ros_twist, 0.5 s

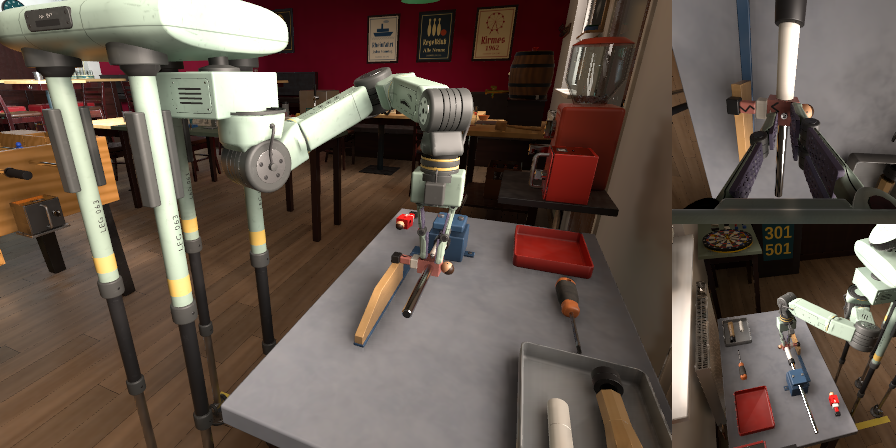R 598 7 879, 0 0 -100, 100 5 0, 16. Base. Camera 700 -639 1177, -39 85 -36, 91 41 -1

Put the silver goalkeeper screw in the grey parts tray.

twist: {linear: {x: -0.011, y: 0.006, z: 0.001}, angular: {x: 0.01, y: 0.00, z: -1.98}}
gripper: {position: 0.016}
cmd_vel: {linear: {x: 0.000, y: 0.000}, angular: {z: 0.000}}
